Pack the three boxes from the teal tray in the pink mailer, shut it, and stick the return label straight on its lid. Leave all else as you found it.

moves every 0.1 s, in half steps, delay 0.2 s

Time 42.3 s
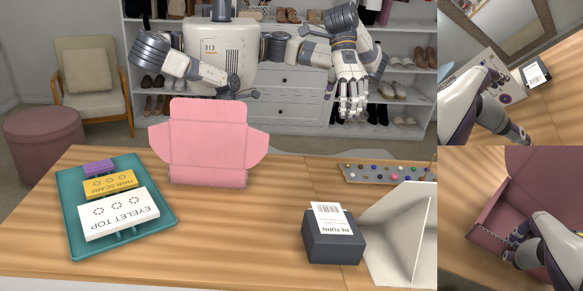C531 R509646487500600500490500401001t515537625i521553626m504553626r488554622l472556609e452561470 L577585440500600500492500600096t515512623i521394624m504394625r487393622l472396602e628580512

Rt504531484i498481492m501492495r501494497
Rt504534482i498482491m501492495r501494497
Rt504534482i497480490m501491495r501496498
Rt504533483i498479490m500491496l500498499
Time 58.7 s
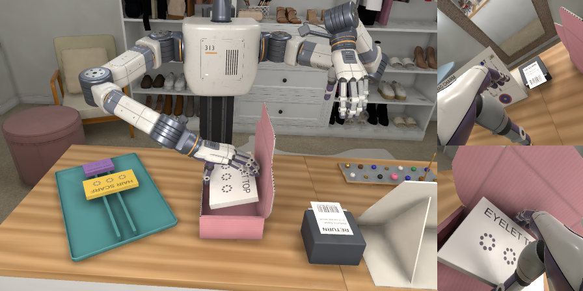C531 R511633426536593499593464498096t514476616i521617617m504618618r487619615l472610599e410589477 L577584440500600500492500600096t515512623i521394624m504394625r487393622l472396602e628580512

Rl500504496
R494502501500502502500t500502502i500493504m500494504r500494504l499494504
R457504508503514504500t500512507i500487507m500488507r500488507l499489508
R417506517505528509500t500512507i500487507m500488507r500488507l500490507
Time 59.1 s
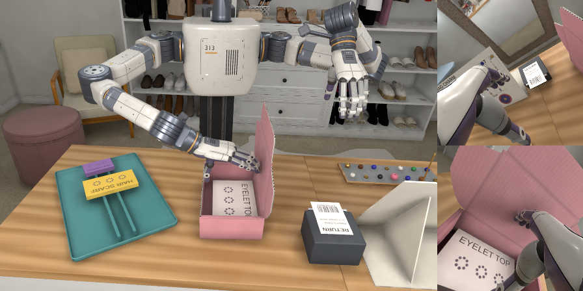C531 R511632426536593499593464498096t515475616i521618617m504618618r487619614l472614595e410587477 L577585440500600500492500600096t515512623i521394624m504394625r487393622l472396602e628580512

R388506521507538511500t500510505i500489505m500489504r500488504l500495503e406456556
R386506523507538511500t500507503i500496502m500495501r500496501e409450565
R386508521509538511500t500505502i500497501m500496500r500496500
R388508521508538513500t500501500m500501500
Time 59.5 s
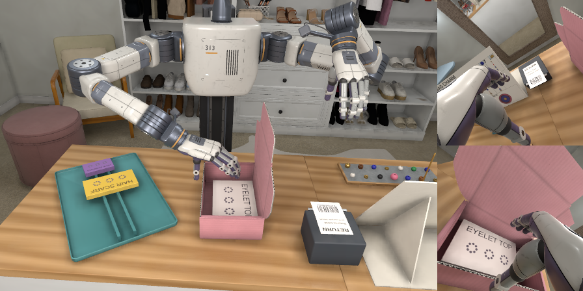C531 R497633429531595496593469482096t515486623i521604625m504605625r487606621l472602604e398583484 L577585440500600500492500600096t515512623i521394624m504394625r487393622l472396602e628581512

R388510521508538513500t500506502i500495501m500497500
R388508521508538513500t500502501i499500500m500500499e440464573
R386508521509540511500t500506502i500499500m500499500e446472574
R386508521509540511500t500499499i500502499e452476574
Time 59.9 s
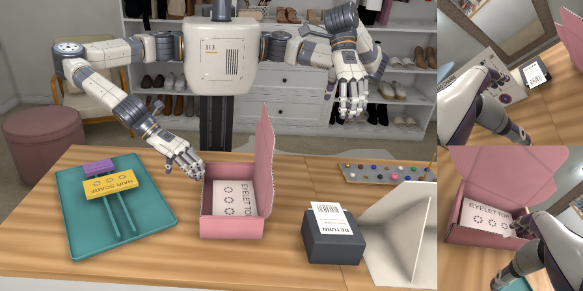C531 R478634432523597494589477460096t515490624i521601626m504603626r488602621l472601604e383575497 L577585440500600500492500600096t515512623i521394624m504394625r487393622l472396602e628580512

R388508521508538513500e454490577
R386508521508538513500e460500575
R388508519508538513500
R386510519508540513500
